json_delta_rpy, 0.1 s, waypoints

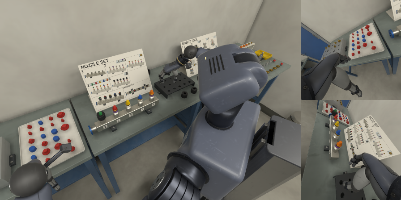R 406 -372 145, 1 0 -100, 85 53 1, 57, tips 14 11 124, 24 82 125, 7 83 125, -10 40 66, -21 39 60. L 470 389 168, 0 0 -100, -100 0 0, 96, tips 15 12 123, 21 -106 124, 4 -106 125, -13 -107 122, -28 -104 102. Base. Camera 56 359 761, 39 -60 -70, -83 -56 1

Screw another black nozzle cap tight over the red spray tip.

{"right": {"position": {"x": -46.9, "y": -57.0, "z": -26.6}, "rotation": {"roll": -0.3, "pitch": 0.6, "yaw": 12.0}, "grip": 0.60, "thumb": {"thumb_x": -0.6, "thumb_y": 0.3, "thumb_z": -0.1}, "index": {"index_x": -0.1, "index_y": 0.3, "index_z": 0.1}, "middle": {"middle_x": 0.0, "middle_y": -0.1, "middle_z": 0.0}, "little": {"little_x": 0.5, "little_y": 0.0, "little_z": -0.5}}, "left": {"position": {"x": 0.3, "y": 0.1, "z": 0.0}}, "base": {"forward": 0.0, "left": 0.0, "turn_left": -0.1}}
